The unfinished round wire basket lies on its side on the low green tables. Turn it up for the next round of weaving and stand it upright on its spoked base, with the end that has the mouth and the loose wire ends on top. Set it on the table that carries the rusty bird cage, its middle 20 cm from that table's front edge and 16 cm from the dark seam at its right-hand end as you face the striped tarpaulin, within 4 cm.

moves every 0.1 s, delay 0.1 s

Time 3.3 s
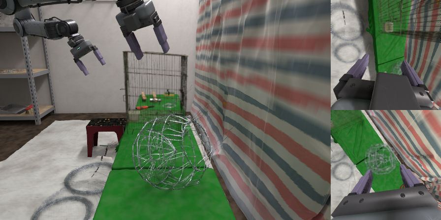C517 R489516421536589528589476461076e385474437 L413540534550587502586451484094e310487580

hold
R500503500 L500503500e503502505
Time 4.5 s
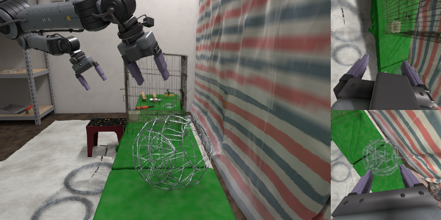C517 R489536421536589528589476461076e384491436 L413559534550587502586451484094e310504581

R500519500e500520500 L500519500e500520500
R500519500e500520500 L500519500e500520500
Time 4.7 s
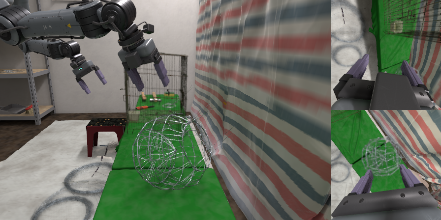C517 R489541421536589528589476461076e384495436 L413564534550587502586451484094e310509581

R500520500e500520500 L500520500e500520500
R500521500e500520500 L500520500e500520500
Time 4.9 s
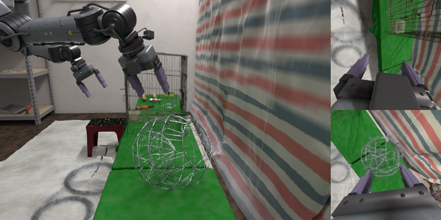C517 R489545421536589528589476461076e384500436 L413568534550587502586451484094e310513581

R500520500e500520500 L500519500e500520500
R500518500e500520500 L500518500e500520500
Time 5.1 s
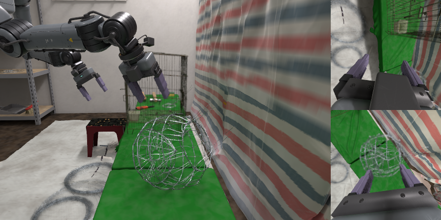C517 R489550421536589528589476461076e384504436 L413573534550587502586451484094e310517581

R500519500e500520500 L500520500e500520500
R500520500e500520500 L500521500e500520500
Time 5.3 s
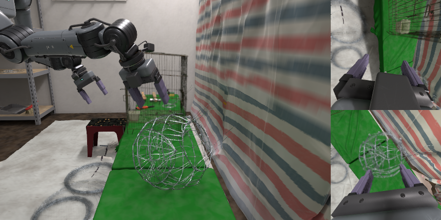C517 R489553421536589528589476461076e384509436 L413577534550587502586451484094e310522581

R500520500e500520500 L500520500e500520500
R500518500e500520500 L500517500e500520501
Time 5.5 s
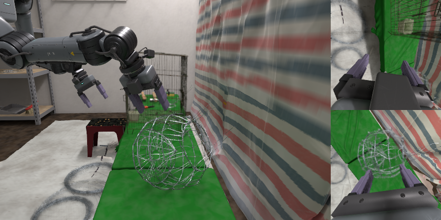C517 R489558421536589528589476461076e384513436 L413582534550587502586451484094e310526581

R500514500e501520500 L500513500e501520502
R500508500e501513500 L500508500e501513502
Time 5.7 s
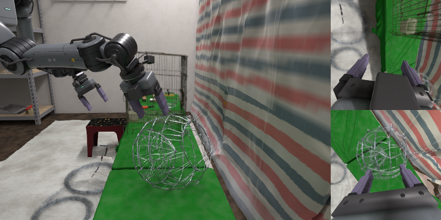C517 R489562421536589528589476461076e384518436 L413585534550587502586451484094e310531581

Le500504500
hold
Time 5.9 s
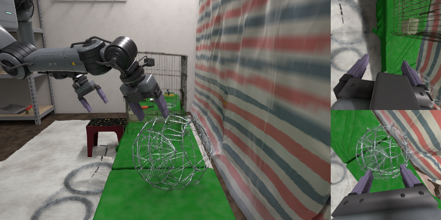C517 R489563421536589528589476461076e384521437 L413586534550587502586451484094e310534581

hold
hold
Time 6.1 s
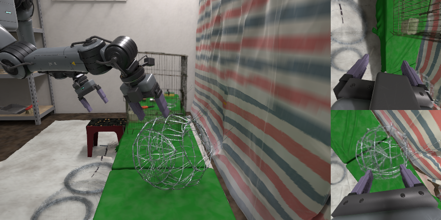C517 R489563421536589528589476461076e384521437 L413586534550587502586451484094e310534581

L500501500
R501503501
R504510507501499501500
